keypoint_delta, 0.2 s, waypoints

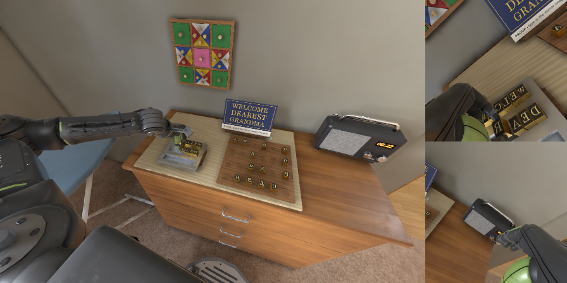R 446 180 176, 0 100 0, 40 0 92, 96, tips 15 -12 123, 21 106 124, 4 106 125, -13 107 122, -28 104 102. L -129 465 442, 0 100 -1, -28 -1 -96, 10, tips 15 -30 124, 15 -65 125, 7 -45 63, -10 -43 56, -22 -42 51. Base. Head 24 45. Camera 533, 0 71 71, 100 0 0

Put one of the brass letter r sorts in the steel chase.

R500500500 L500506500503500509498500490t501484495i502515495m500500500r500501500l500500500 B500500500
